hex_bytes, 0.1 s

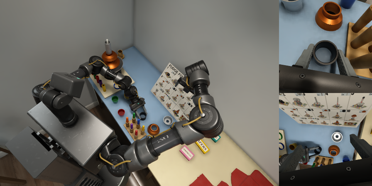R 305 779 534, -3 97 23, 77 17 -61, 110. L 70 1091 517, 45 68 -58, -79 0 -62, 53. Base. Camera 1867, 3 83 55, 100 -4 0

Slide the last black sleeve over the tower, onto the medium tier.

80080080080080080000083E8047B68148007EC99D800800800
